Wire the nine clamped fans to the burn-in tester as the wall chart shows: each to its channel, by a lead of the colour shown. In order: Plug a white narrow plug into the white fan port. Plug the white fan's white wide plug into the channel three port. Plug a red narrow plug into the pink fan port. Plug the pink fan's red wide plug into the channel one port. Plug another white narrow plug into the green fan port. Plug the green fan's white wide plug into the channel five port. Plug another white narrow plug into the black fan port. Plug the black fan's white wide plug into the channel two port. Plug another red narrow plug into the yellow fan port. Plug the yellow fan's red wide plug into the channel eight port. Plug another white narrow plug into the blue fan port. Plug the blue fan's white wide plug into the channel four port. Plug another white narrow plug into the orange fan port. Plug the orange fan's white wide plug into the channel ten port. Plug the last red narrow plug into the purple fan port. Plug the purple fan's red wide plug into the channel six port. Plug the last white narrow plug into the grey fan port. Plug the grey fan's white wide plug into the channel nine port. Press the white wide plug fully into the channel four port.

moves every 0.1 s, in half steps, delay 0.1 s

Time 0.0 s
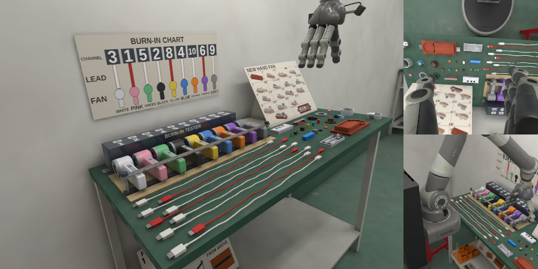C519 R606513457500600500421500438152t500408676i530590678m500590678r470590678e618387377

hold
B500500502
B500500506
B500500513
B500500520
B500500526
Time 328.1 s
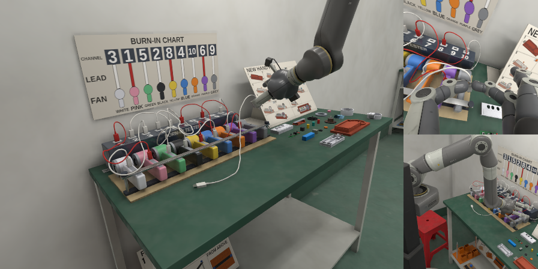C519 R550547466451549572572476565004t500484658i530595676m500512661r470594676e605419396

R483534523503506531500
R489532517502504523500
R491530511500504516500
R495528503501502508500t500508495m500487492
R498526499t500507496i500499500m500488494
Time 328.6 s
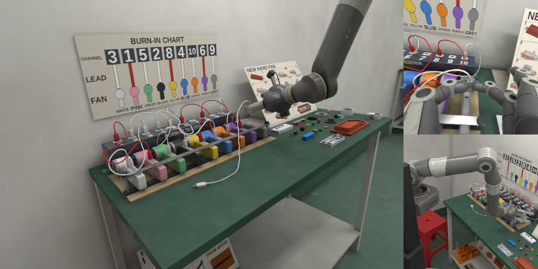C519 R546555472445535575579494561004t500484658i530595676m500512661r470594676e614438403

R500520500t500505497m500493496r500499501
R500512500
hold
Rr500501500
hold
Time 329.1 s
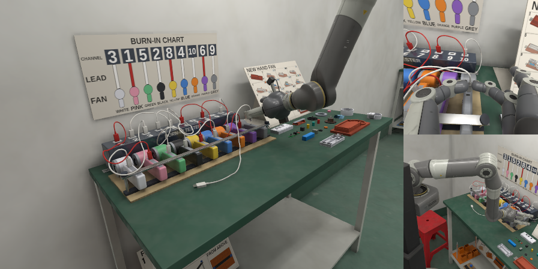C519 R546559472444534576579495561004t500484658i530594676m500512661r470594677e614443404

hold
R498504499500504500500
R497506497500508500500
R495506496500510500500
R497504497500508500500
R500502497500504500500
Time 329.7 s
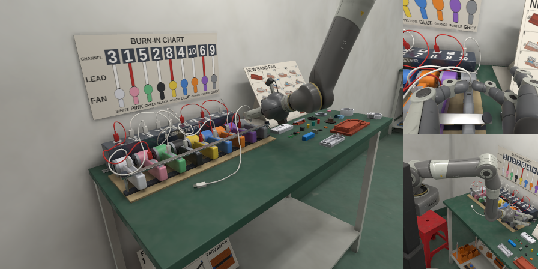C519 R545561472448534578582495557004t500484658i530594676m500512661r470595677e613444404

R500500500500502500500
hold
hold
R500502500
R500506500
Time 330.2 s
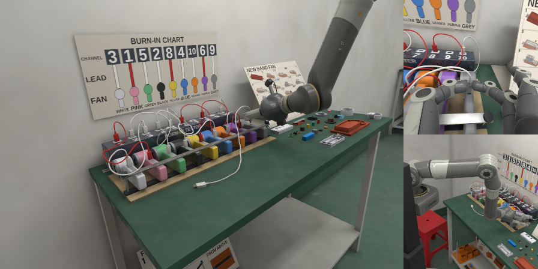C519 R545561472450534579583495555004t500484658i530594676m500512661r470595677e613445405

R500508500
R500508500
R500508500
hold
Ri500501500m500492495
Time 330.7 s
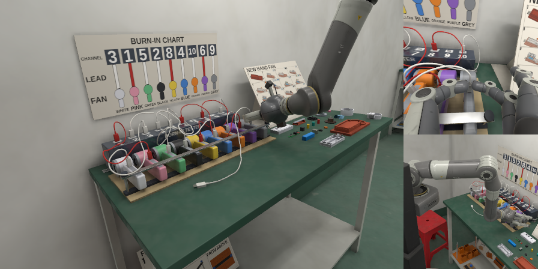C519 R545563472450534580583495555004t500484657i530594676m500512661r470595677e613447405

Rt500506497m500490494
Rt500507496m500489493
Rm500487493
Rt500509494m500484490
R500502500497500497500t500511494m500482489
R500502500491500495500
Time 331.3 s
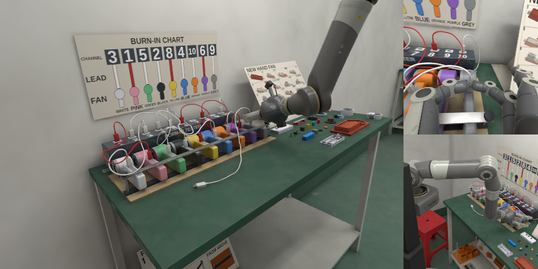C519 R545563472450534580583495555004t500484657i530595676m500512661r470595677e613447405

R500502500483502489500t500510494i500499500m500484490
R500502500477502483500t500509495m500485491r500499500
R499502502473502482500t500508496m500487493
R499502502471502481500t500506497m500490495r500499500
R499502502475502484500
